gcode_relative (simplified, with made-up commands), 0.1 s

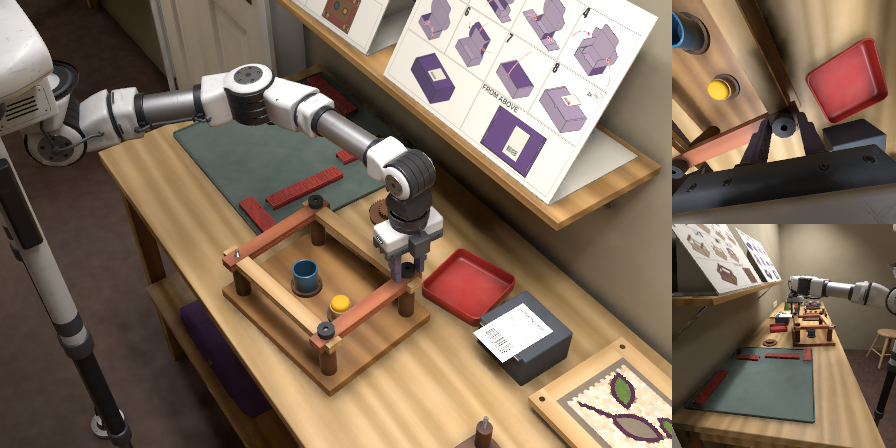R 648 -514 939, 1 0 -100, 100 -8 1, 37. Base. Camera 49 -1279 2018, 37 61 -70, 83 -55 -4

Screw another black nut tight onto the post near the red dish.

G91 G1 X0.1 Y-0.5 Z0.0 A0.0 B0.0 C0.3 S15.7
